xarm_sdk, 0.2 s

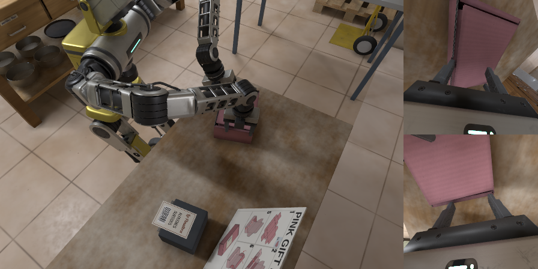R 517 -113 87, 0 6 -100, 100 5 0, 76. L 451 -1 107, 41 -9 -91, 91 4 41, 71. Base. Camera 552 -661 846, -17 54 -82, 96 27 -2
right.set_servo_cartesian([516.6, -112.8, 87.5, 179.9, -3.6, 92.7])
right.set_gripper_position(587)
left.set_servo_cartesian([450.8, -1.4, 106.5, 155.5, 5.5, 90.1])
left.set_gripper_position(549)
base.move(0.0, 0.0, 0.0)

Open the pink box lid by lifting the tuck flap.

right.set_servo_cartesian([515.7, -113.5, 79.6, 180.0, -3.2, 92.9])
left.set_servo_cartesian([455.6, -1.2, 106.1, 155.2, 5.6, 90.1])
left.set_gripper_position(544)
base.move(0.1, -0.1, 0.0)
